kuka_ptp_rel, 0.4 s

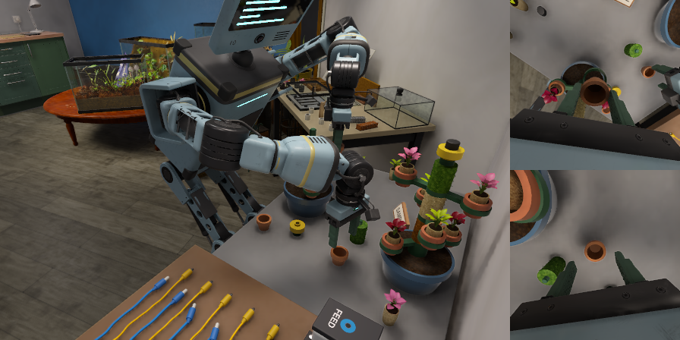R joints 128 28 -111 77 99 -74 -115, 610 -185 797, 1 0 -100, -31 -95 0, 69. L joints 154 9 -112 90 -57 76 97, 489 4 964, 0 1 -100, 45 -89 -1, 48. Torso joints 331. Base. Camera 800 -826 1373, -52 69 -50, 81 59 -2

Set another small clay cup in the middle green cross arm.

R: PTP_REL {A1 -2.90, A2 -0.76, A3 -0.19, A4 -1.18, A5 -1.40, A6 1.67, A7 0.52}
L: PTP_REL {A1 -2.06, A2 0.08, A3 -1.05, A4 0.84, A5 -1.44, A6 -2.27, A7 0.55}
L: GRIP(45.4)
